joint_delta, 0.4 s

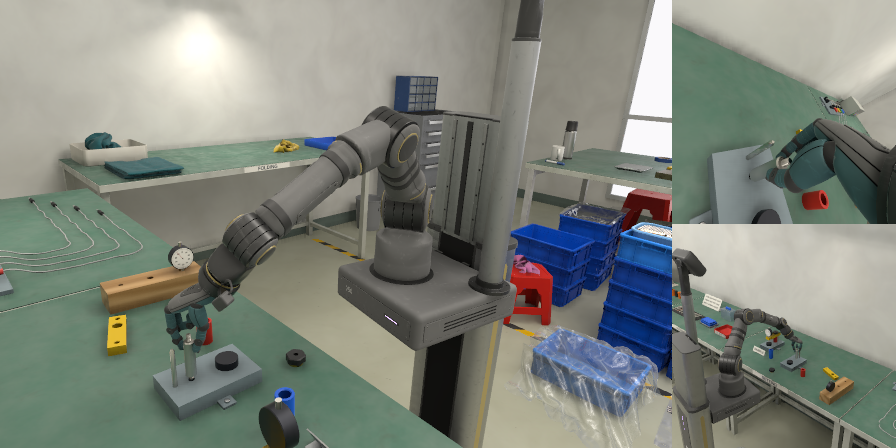R joints -41 41 -29 85 -21 43 80, 583 91 892, 0 0 -100, 70 -71 0, 6, tips 13 26 104, 13 51 105, 5 38 52. Torso joints 511. Base. Camera 744 762 1324, -52 -79 -32, -84 54 3

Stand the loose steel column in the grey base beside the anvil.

R500505500502500494503494t501513496i502487495m500500500 B500500500
